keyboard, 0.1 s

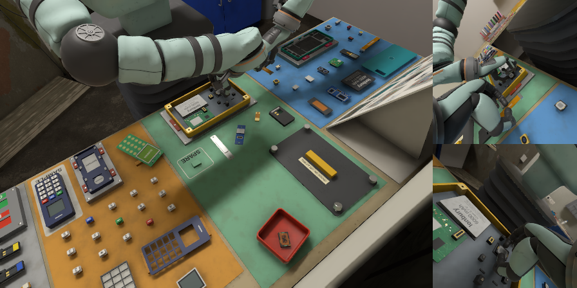R -32 486 541, 0 100 0, -57 0 82, 7, tips 15 25 90, 15 52 92, 6 38 53. L 86 441 568, 0 100 0, 82 0 57, 1, tips 15 -28 91, 15 -46 92, 5 -36 58. Base. Camera 500, -7 80 59, 100 9 0

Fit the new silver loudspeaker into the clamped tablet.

R> r2 x7 L> x1
